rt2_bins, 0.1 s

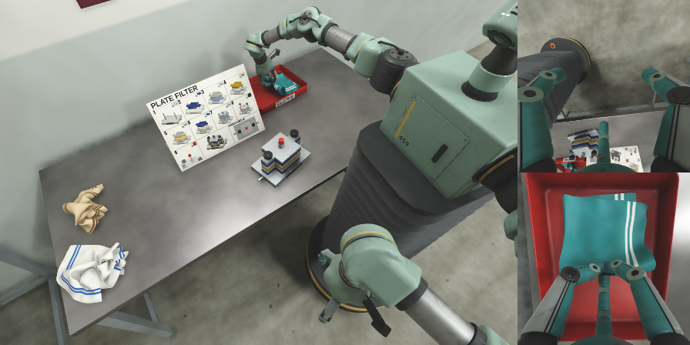R 168 -788 66, -35 -6 -94, 26 95 -16, 0, tips 0 -5 146, 5 3 146, -11 7 146. L 442 199 271, 0 0 -100, 86 51 0, 120, tips 0 68 146, 59 -34 147, -59 -34 146. Base. Camera 625 258 913, -18 -54 -82, -92 38 -5

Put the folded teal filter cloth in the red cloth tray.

0 129 128 127 128 129 128 180 128 128 128 128 128 128 128 128 128 128 128 128 128 128 128 39 128 128 128 128 128 128 128 128 128 128 128 128
